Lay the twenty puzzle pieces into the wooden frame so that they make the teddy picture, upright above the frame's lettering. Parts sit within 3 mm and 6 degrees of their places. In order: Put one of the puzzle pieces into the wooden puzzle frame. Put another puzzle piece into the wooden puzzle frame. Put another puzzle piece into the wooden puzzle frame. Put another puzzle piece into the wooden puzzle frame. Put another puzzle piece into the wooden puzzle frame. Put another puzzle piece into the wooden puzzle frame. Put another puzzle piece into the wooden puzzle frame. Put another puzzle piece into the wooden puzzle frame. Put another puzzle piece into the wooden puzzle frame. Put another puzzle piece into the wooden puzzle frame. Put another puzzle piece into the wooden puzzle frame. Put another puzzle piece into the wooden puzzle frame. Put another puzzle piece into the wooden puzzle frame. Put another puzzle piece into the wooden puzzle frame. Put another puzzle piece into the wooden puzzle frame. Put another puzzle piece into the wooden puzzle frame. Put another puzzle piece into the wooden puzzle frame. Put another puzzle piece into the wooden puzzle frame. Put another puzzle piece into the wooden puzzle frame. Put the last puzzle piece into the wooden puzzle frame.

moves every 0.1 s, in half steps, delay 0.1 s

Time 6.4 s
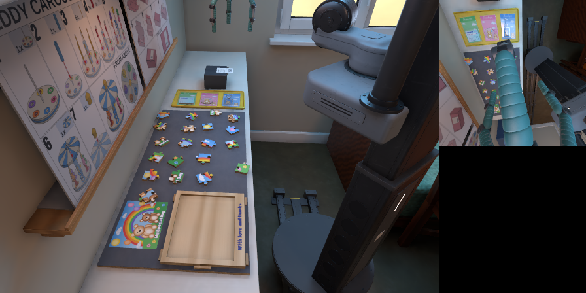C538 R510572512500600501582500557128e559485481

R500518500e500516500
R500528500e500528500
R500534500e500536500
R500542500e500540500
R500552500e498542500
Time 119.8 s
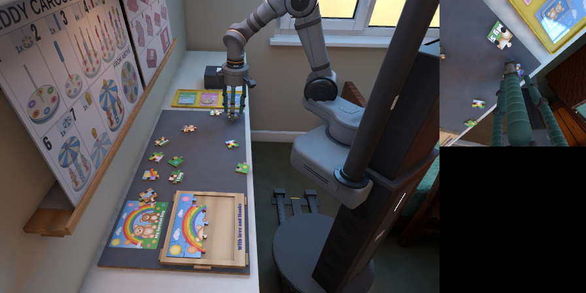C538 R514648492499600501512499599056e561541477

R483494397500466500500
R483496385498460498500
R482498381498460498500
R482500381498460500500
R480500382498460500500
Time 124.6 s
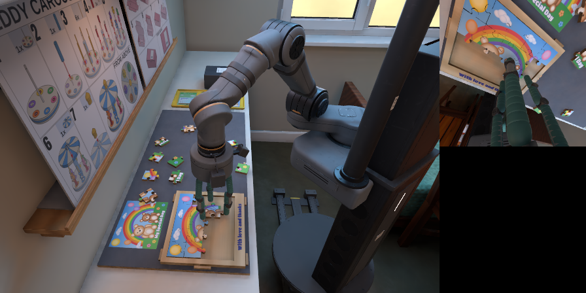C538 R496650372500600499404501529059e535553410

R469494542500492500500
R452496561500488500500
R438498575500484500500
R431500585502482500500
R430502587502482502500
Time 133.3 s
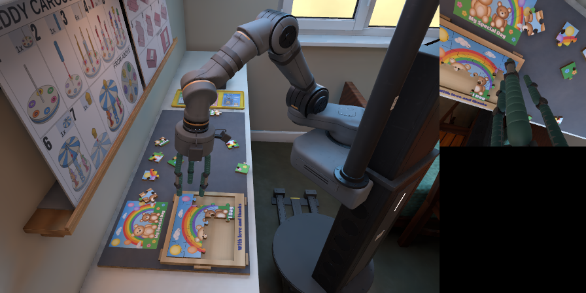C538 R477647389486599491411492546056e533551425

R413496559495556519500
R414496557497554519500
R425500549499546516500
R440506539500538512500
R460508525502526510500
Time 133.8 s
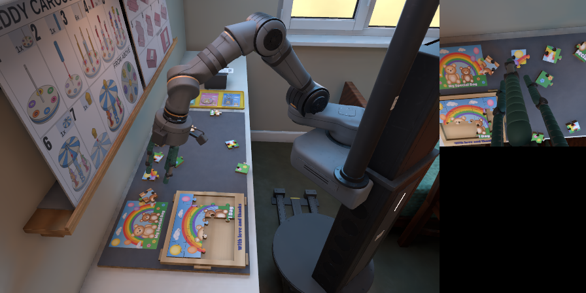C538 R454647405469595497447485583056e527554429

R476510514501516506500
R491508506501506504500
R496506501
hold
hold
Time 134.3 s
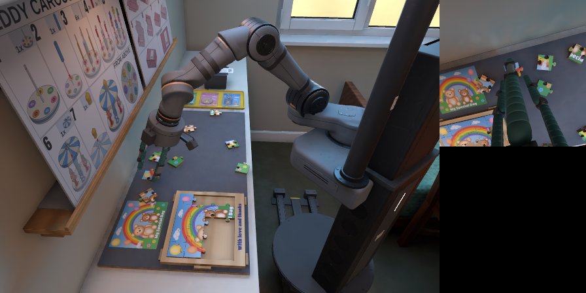C538 R447649409464593502460482590056e524556428

hold
R500502500
R498506500
R496510501
R494510501
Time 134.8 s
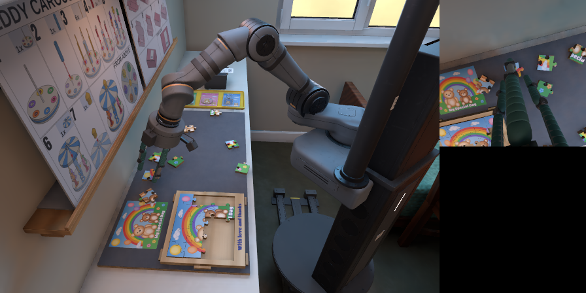C538 R447650408464593502460482590056e523557428

R496508499
R498506498500500500485
hold
R500502502
hold
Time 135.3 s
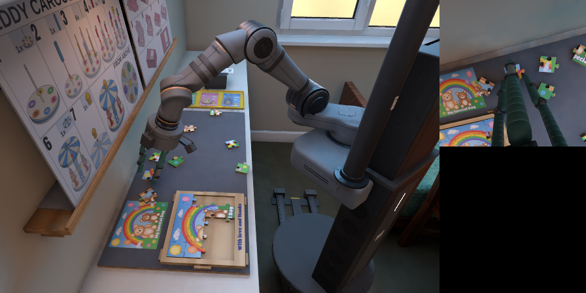C538 R446651408464593502460482590049e522558428

hold
hold
R510500496500500500491
R523500494
R537498492
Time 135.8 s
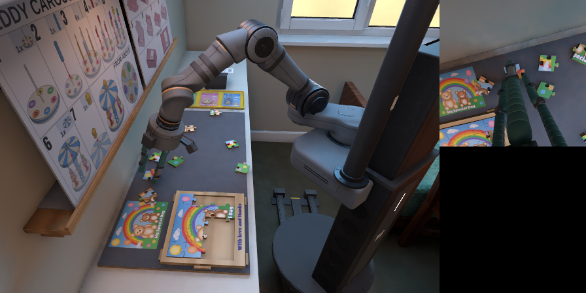C538 R448652408464593502460482590046e523557428

R545498490
R551500487
R549500488
R539500491
R530500495
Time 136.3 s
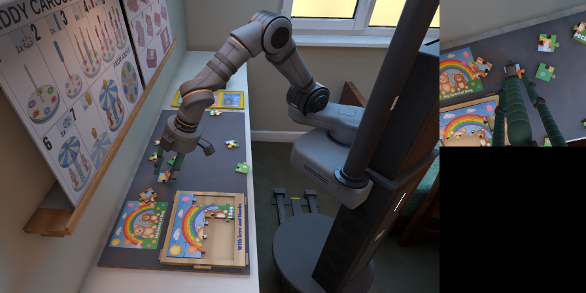C538 R460651405463593502460482590046e531552428

R517500495
R508502497500500500511
R502502500
hold
hold
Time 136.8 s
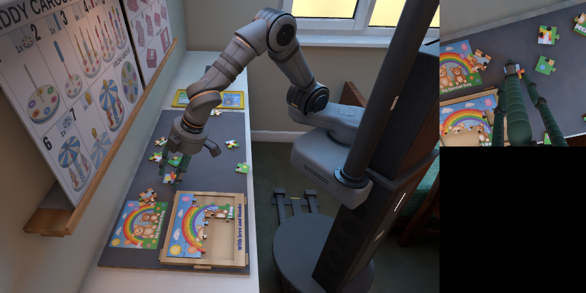C538 R464651405463593502460482590055e533551428

hold
hold
R500490500
R500480500
R500476498
R500478500500502498500
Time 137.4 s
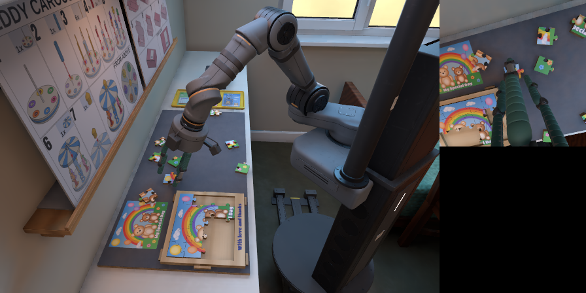C538 R464649405463593502460482590057e534550429

R498486500501506494500
R498494502500508488500
R498502500497512480500
R496504503496518474500
R496506501495520472500
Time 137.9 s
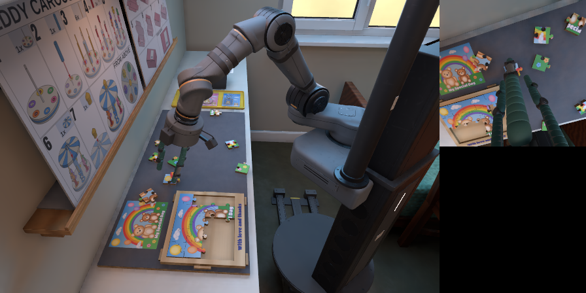C538 R463646405472596503464486592057e531551428

R498508500493520473500
R498510500492518477500
R498512500493516481500
R500514500496510487500
R500514500499506492500
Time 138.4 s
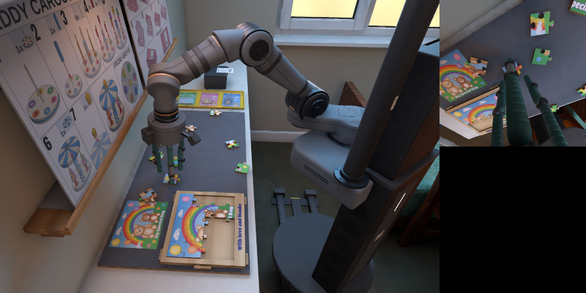C538 R463648405496600500479499598057e519559425

R500510500
hold
R500502502
hold
hold
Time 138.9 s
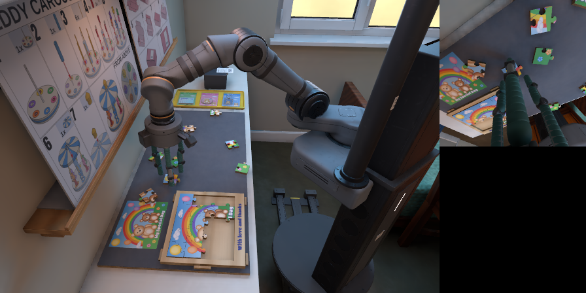C538 R463651405500600500482500598057e516562425

hold
R500504500
R500510500
R500512500
R500510500
hold
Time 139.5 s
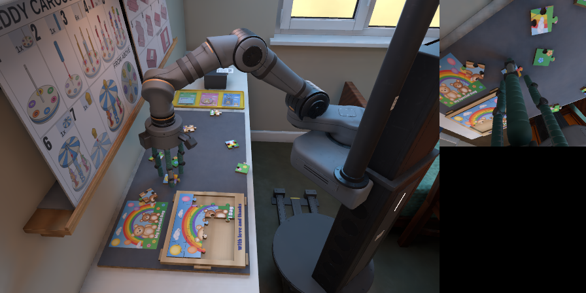C538 R463652405500600500481500598057e516562425

hold
R500500500500500500483
hold
hold
hold
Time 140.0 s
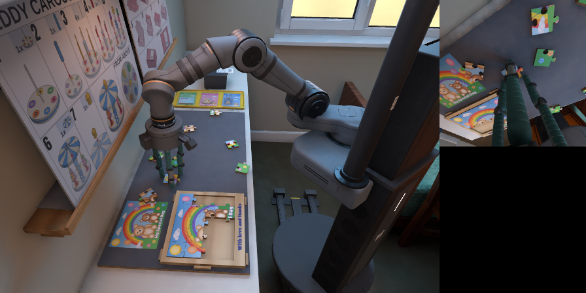C538 R463653405500600500482500598048e516562425

hold
hold
R500498500
R500494500500500500490
R500488500
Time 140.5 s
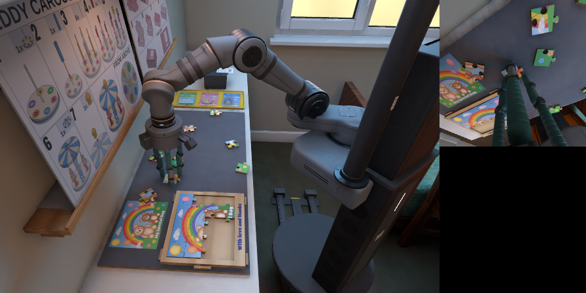C538 R463653405500600500482500598046e516562425

R500482500
R500480500
R500486500
R500496500
hold
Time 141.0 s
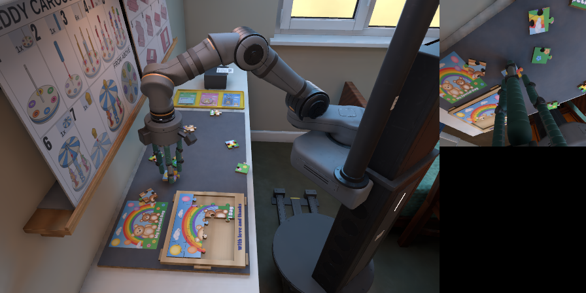C538 R463649405500600500482500598046e517561425

hold
R503496495500508500500
R510492488500520500500
R524492476500542500500
R537492465500564500500
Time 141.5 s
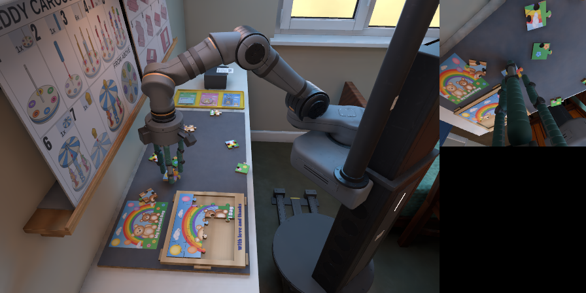C538 R464648404500600500493500600046e518560424

R543492456500580500500
R549496451500588498500
R550500449500592498500
R550500451502592498500
R547498453500588500500
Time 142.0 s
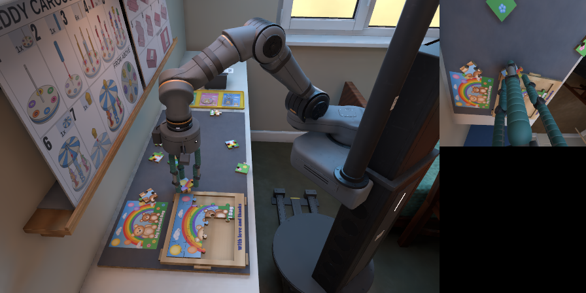C538 R477647391500600500565501576046e525554419

R542500458500580500500e526488483
R535502468500566498500e518494489
R524506476500548498500e510498490
R516508485500530500500
R507510493500514500500
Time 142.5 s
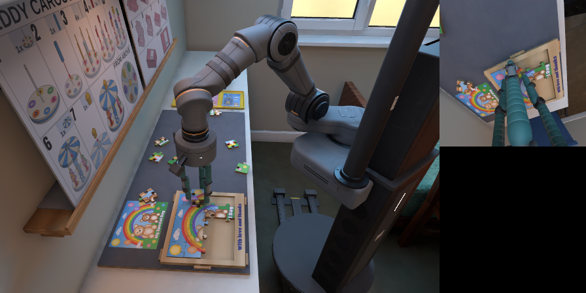C538 R486648382500600500597500525046e531551414

R502506498
R500504500500502500500
R500502500
hold
hold
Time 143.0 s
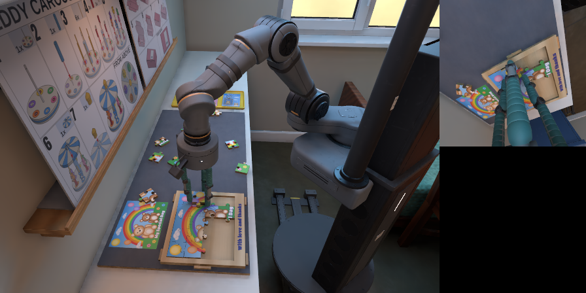C538 R487649382499600500598501520046e531552413

R500502500
hold
R500502500
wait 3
R500500500502500502500
hold
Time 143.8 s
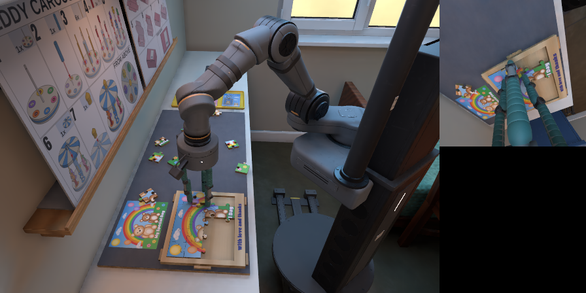C538 R487649382499600500598501521046e531552413

R500502500
R500504500
R500504500
R500502500
hold
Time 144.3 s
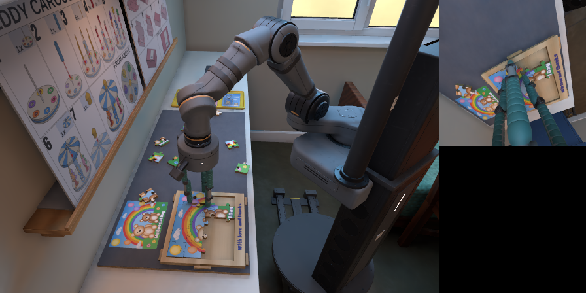C538 R487650382499600501598501521046e531552413

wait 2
R500500500500502500500
R500502500
R500504500500500500510
R500502500500500500508
hold
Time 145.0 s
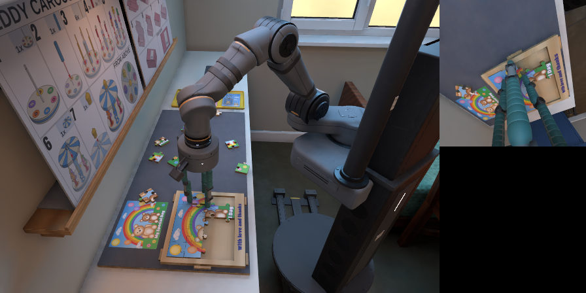C538 R487651382499600501598501520047e531552413

hold
hold
hold
R500496500500500500503
R498492500
R490488502499496504500
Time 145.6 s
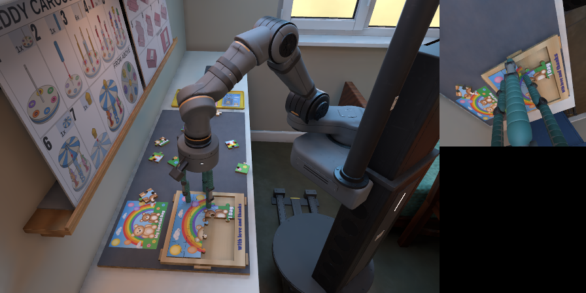C538 R487650382499600501598501520057e531552413

R481488505499492508500
R462490513496484515500
R442492516492476524500
R426492521489468528500
R419492522487464533500
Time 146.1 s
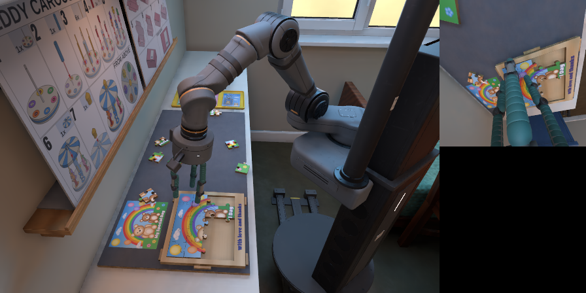C538 R477647384485599495593516534057e532550417

R416494520483464531500
R418496520481466530500
R428498518482470527500
R442502514485476521500
R461506509488484514500
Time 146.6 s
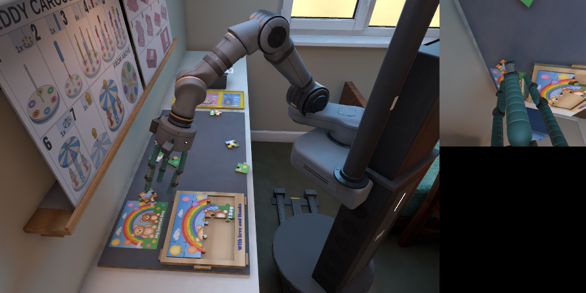C538 R456646389465590473571544555057e530552430

R477510506491490510500
R490508502
R496506501
hold
hold
